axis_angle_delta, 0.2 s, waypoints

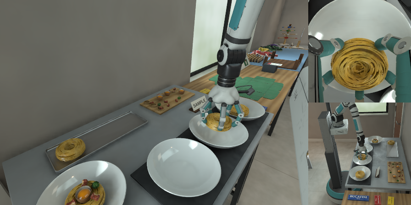R 319 -304 89, 0 0 -100, 31 95 0, 92, tips 0 -54 146, 50 -17 147, 32 44 146, -32 44 146, -51 -17 146. Base. Camera 223 284 456, 51 -73 -46, -83 -56 -3

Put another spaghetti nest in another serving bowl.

position: 0.0 0.0 -4.0; rotation: 0.03 -0.91 0.42 0.4; gripper: 7.9; thumb: 0.0 0.5 -0.1; index: -0.7 0.3 -0.1; middle: -0.5 -0.6 -0.1; ring: 0.4 -0.6 -0.1; little: 0.7 0.1 -0.1
base: 0.0 0.0 0.0
